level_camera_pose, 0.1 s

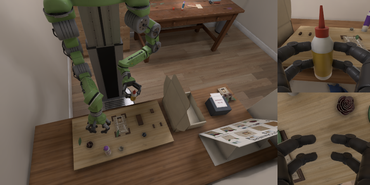R -184 840 303, -1 96 -27, -100 -1 0, 24, tips 18 -20 130, 18 20 130, -18 20 130, -18 -20 130. L 12 804 526, 33 17 -93, -94 0 -33, 31, tips 19 21 131, 18 -26 130, -18 -25 131, -18 23 131. Base. Camera 899, 5 82 57, 100 -6 0
R454710326499596473400499500024t500500500i500500500m500500500r500500500 L503701381533517407406500467031t500500500i500500500m500500500r500500500 B500500500

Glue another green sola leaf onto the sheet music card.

R441708326498592461400495493024r500499500 L503701381533517407406500467017t500489495i500514495m500512496r500493498
